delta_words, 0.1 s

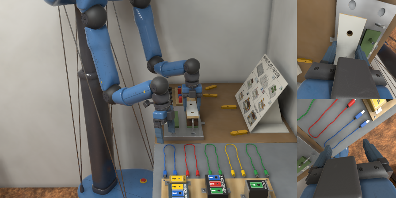R 47 826 1343, 10 99 -10, -49 -3 -87, 94. L 187 854 1636, 1 100 -1, -100 1 4, 55. Base. Camera 964, -1 44 90, 100 3 0

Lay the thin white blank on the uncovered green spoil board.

R right 0 L left 50 down 4 away 20 tipaway 0 close 12
